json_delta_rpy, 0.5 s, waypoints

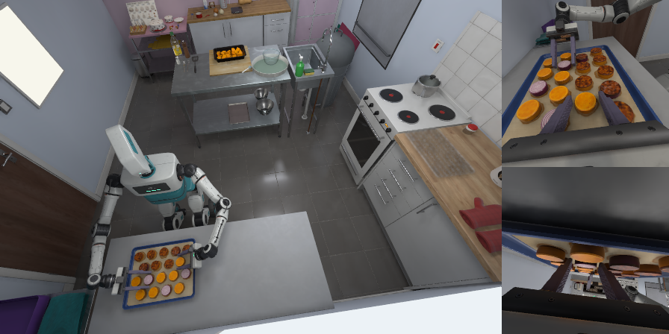R 628 -52 823, 4 86 -51, -100 5 0, 64. L 558 127 824, 1 -84 -54, -100 -1 0, 64. Base. Camera 832 592 2138, -55 3 -83, 14 99 -5

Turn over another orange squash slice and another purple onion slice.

{"right": {"position": {"x": 0.1, "y": 0.0, "z": 4.0}, "grip": 0.37}, "left": {"position": {"x": -0.7, "y": -0.7, "z": 4.0}, "rotation": {"roll": 0.4, "pitch": 0.3, "yaw": 0.2}, "grip": 0.38}, "base": {"forward": -0.1, "left": 0.0, "turn_left": 0.0}}
